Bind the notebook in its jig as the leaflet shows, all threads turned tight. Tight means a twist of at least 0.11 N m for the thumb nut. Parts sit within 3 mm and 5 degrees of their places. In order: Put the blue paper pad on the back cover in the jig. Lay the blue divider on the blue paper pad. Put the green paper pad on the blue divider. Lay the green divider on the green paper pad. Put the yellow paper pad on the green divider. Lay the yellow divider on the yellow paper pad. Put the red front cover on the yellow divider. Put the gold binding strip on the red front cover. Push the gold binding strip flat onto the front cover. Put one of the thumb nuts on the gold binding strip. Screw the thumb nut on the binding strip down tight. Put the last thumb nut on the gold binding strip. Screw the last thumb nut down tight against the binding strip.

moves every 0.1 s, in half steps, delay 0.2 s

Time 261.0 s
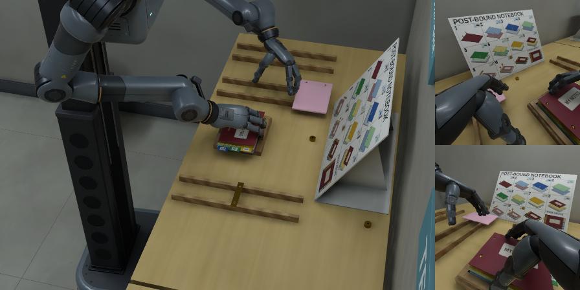C542 R508808614524583550596485478096t517488622i528594625m506607624r482605621e390745585 L534799649475588460410495544096t517512622i529395624m506393625r482394621e454738732

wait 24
R500500498
hold
R502500498
R502500500
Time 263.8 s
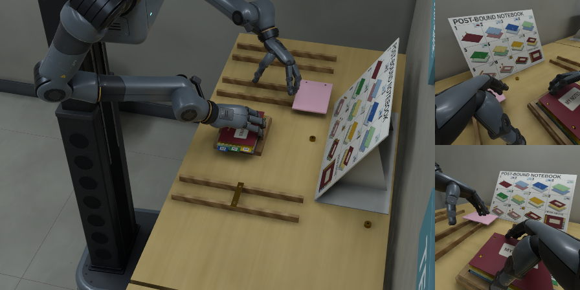C542 R507808614524583549596485478096t517488622i528594625m506607624r482605621e390745585 L534799649475588460410495544096t517512622i529395624m506393625r482394621e454738732

R500500502
R500498504
R498498502
hold
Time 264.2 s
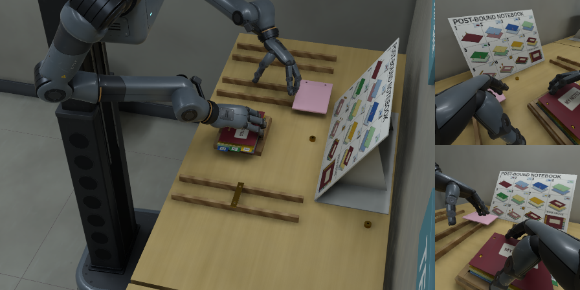C542 R508808614524583550596485478096t517488622i528594625m506607624r482605621e390746585 L534799649475588460410495544096t517512622i529395624m506393625r482394621e454738732

hold
R500500498
hold
hold
R500500500
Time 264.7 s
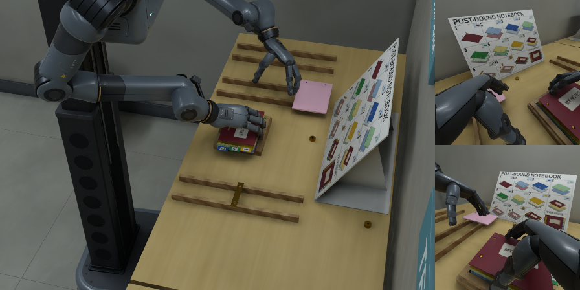C542 R508808614524583549596485478096t517488622i528594625m506607624r482605621e390745585 L534799649475588460410495544096t517512622i529395624m506393625r482394621e454738732

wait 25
R500500498
hold
R502500500
R502500504
R498500504
hold
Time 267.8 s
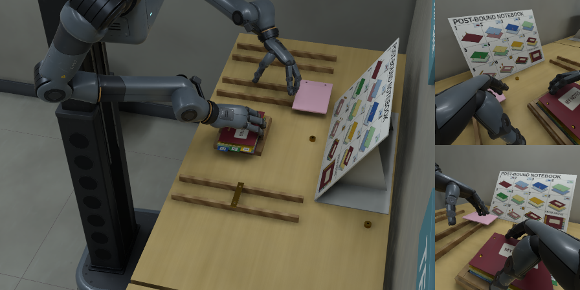C542 R508808614524583550596485478096t517488622i528594625m506607624r482605621e390746585 L534799649475588460410495544096t517512622i529395624m506393625r482394621e454738732

R496498500
R498500498
R502500498
hold
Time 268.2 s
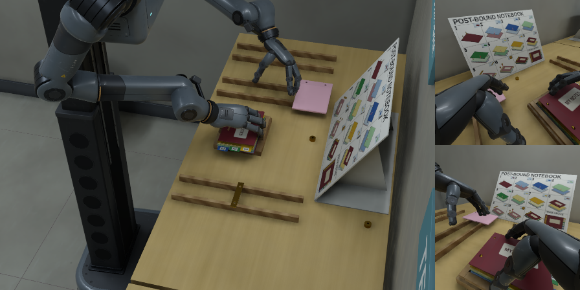C542 R507808614524583549596485478096t517488622i528594625m506607624r482605621e390745585 L534799649475588460410495544096t517512622i529395624m506393625r482394621e454738732

hold
hold
hold
hold
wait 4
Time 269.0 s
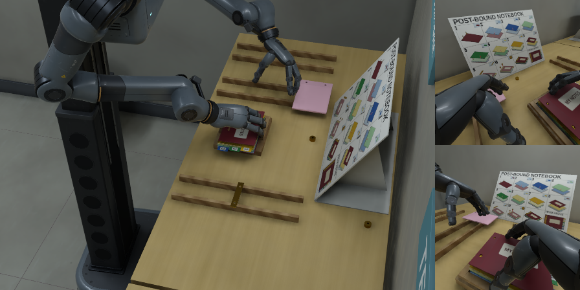C542 R508808614524583550596485478096t517488622i528594625m506607624r482605621e390745585 L534799649475588460410495544096t517512622i529395624m506393625r482394621e454738732

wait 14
R500502500
hold
R500502500
hold
Rt499504501m501496500
Rt500501500m500499500
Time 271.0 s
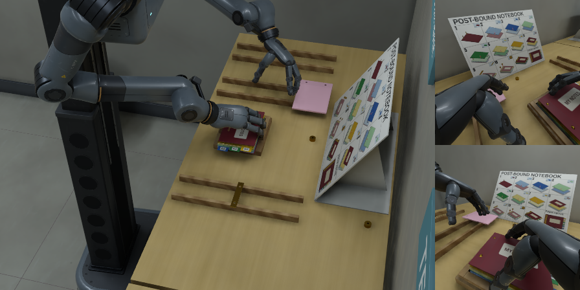C542 R508809614524583550596485478096t517488622i528594625m506607624r482605621e390746585 L534799649475588460410495544096t517512622i529395624m506393625r482394621e454738732

Rt500499500m500501500r500501500
Rt500499500i500502500m500502500r500502500
Rt500498499i500503500m500502499r500503500
Rt500498499i500503500m500503498r500503499
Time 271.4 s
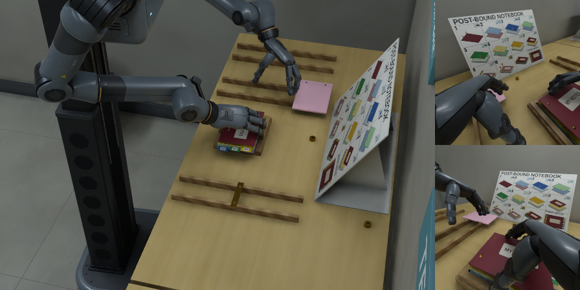C542 R508809614524583550596485478096t517486622i528595625m506608624r482606621e390746585 L534799649475588460410495544096t517512622i529395624m506393625r482394621e454738732

Rt500495497i501510498m500506496r499505497
Rt500489495i502518493m500510494r499508495
Rt500488494i502519491m500511493r499511493
Rt500493497m500507496r499508495
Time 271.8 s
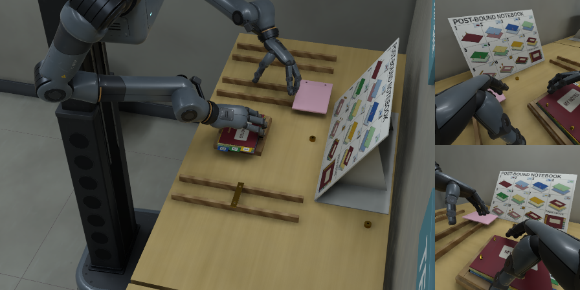C542 R508809614524583550596485478096t517481619i529606623m506615620r481612618e390746585 L534799649475588460410495544096t517512622i529395624m506393625r482394621e454738732

Rm500501499
Rr500501500
hold
hold
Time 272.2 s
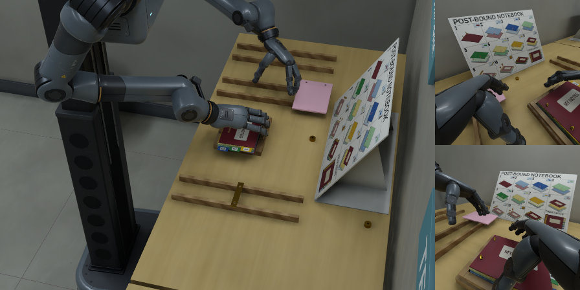C542 R508809614524583550596485478096t517474616i530618616m506620617r481620613e390746585 L534799649475588460410495544096t517512622i529395624m506393625r482394621e454738732

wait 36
R500498500
R500488500
R498476500
R498464500e490494494
R500458500e489496484
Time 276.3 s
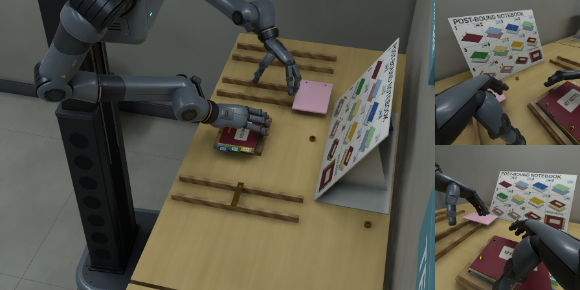C542 R508807614524583550596485478096t517474616i530618616m506620617r481620614e389745585 L534799649475588460410495544096t517512622i529395624m506393625r482394621e454738732

R500462500e493498480
R500470498e495500484
R500484500e498500490
hold
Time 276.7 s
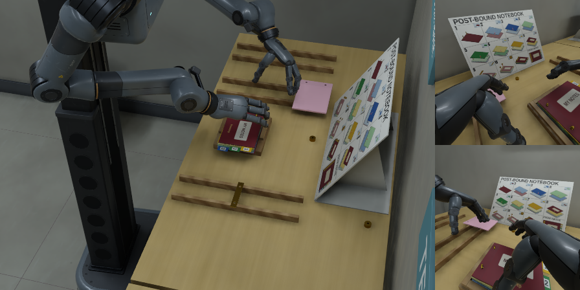C542 R507799614524583549596485478096t517474616i530618616m506620617r481620614e387744582 L534799649475588460410495544096t517512622i529395624m506393625r482394621e454738732

hold
hold
hold
hold
hold
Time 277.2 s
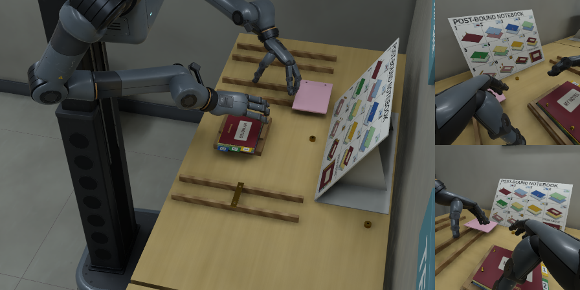C542 R507797614524583550596485478096t517474616i530618616m506620617r481620614e387744581 L534799649475588460410495544096t517512622i529395624m506393625r482394621e454738732

hold
Rt500501500i500499501m500495502r500499500
Rt500505502i499495504m500474502r502482504
Rt500509504i499490506m500437484r505442496
Rt501511505i499488506m500434464r506427470
Rt500509504i499491504m500456459r504444454
Rm500485476r501476462
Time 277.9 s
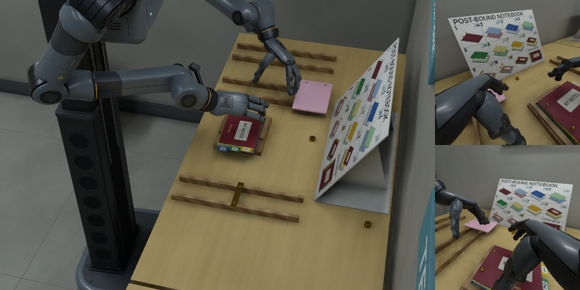C542 R507797614524583550596485478096t517480618i530612620m506572612r484580616e387744581 L534799649475588460410495544096t517512622i529395624m506393625r482394621e454738732

Rm500497492
Rm500498495r500499493
Rr500500494
Rm500499497
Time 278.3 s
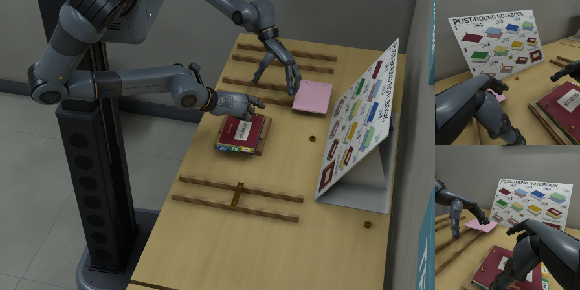C542 R507797614524583550596485478071t517487622i529605623m506545579r487540572e387744581 L534799649475588460410495544096t517512622i529395624m506393625r482394621e454738732

hold
hold
R498500486496502502500t500513502i499489502e500502488
R497504466492504504500t500517500i498483500e499504472
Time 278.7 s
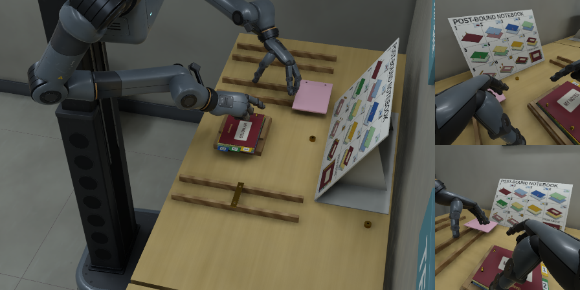C542 R507797614524583550596485478071t517487622i529605623m506544575r487540567e387744581 L534799649475588460410495544096t517512622i529395624m506393625r482394621e454738732

R494508440486508508500t500517496i498484497e498502454
R491510416482510513500t500514489i499488490e498500456
R491512404481512515500t500513486i499489486e497498470
R490514400479512515500t500510489i499490488e499498478
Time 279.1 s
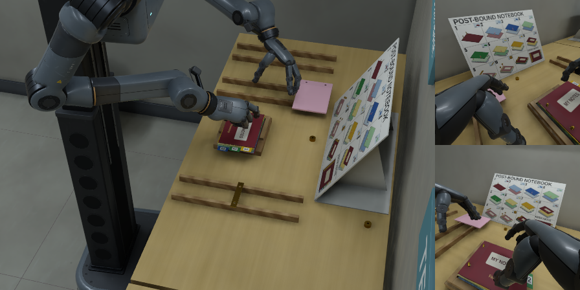C542 R506799601521589540596489474041t517507618i527585620m506544575r487540567e387745573 L534799649475588460410495544096t517512622i529395624m506393625r482394621e454738732

R490514400477512515500t500501500i500498500m500500499r500500499e501500478
R490514400477512515500t500499498i500500498r500500501e503502478
R491516402479512515500t500502498i500501499r500500501e505502480
R491516406481512515500t501506496i500498497m500500499r500500499e507502480
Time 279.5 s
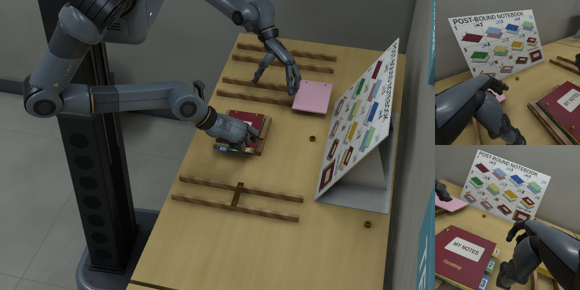C542 R504802579514596523594494467030t517514611i527578613m506544575r487540566e387745568 L534799649475588460410495544096t517512622i529395624m506393625r482394621e454738732

R491516412482510513500t500500499i500499499m500500501r500500499e509502480
R493514418484510511500t500501500m500500501e509502478
R493514420484508511500t500502500i500498499m500500498r500500499
R491516422484508511500t500501500m500501500r500500501
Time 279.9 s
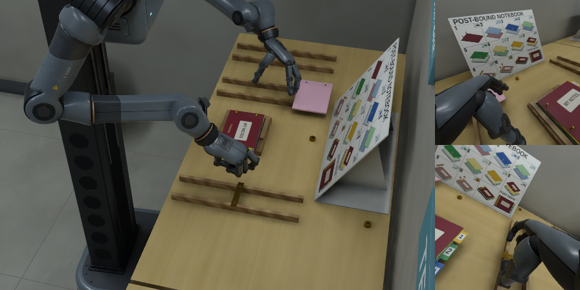C542 R501805558506599509591499459027t517517608i527576609m506544575r487540566e389745563 L534799649475588460410495544096t517512622i529395624m506393625r482394621e454738732

R494512438488506506500t500501500i500497500m500500498r500500499
R497508460492504504500t500499500i500499500m500500501r500500501
R497504480m500500501
Ri500501500
